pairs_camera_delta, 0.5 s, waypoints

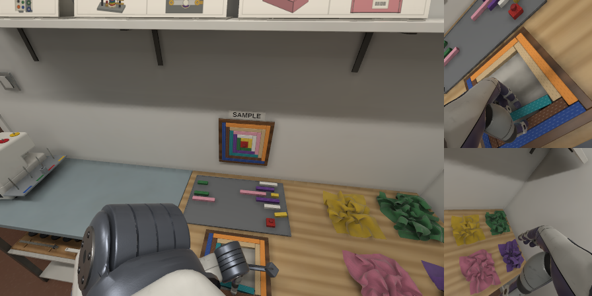R 448 45 308, 0 81 58, 86 -30 42, 96, tips 15 -12 123, 21 106 124, 4 106 125, -13 107 122, -28 104 102. L 40 433 606, -5 96 26, -13 25 -96, 12, tips 15 -28 124, 15 -67 125, 6 -43 74, -10 -40 66, -21 -39 60. Base. Camera 739, 0 -81 -58

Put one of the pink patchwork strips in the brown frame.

R: position x=+0 y=+0 z=+0 | L: position x=-1 y=+4 z=-6 grip=+1 thumb thumb_x=+0 thumb_y=+0 thumb_z=+0 index index_x=+0 index_y=+1 index_z=+0 middle middle_x=+0 middle_y=+0 middle_z=+0 ring ring_x=+0 ring_y=+0 ring_z=+0 little little_x=+0 little_y=+0 little_z=-1
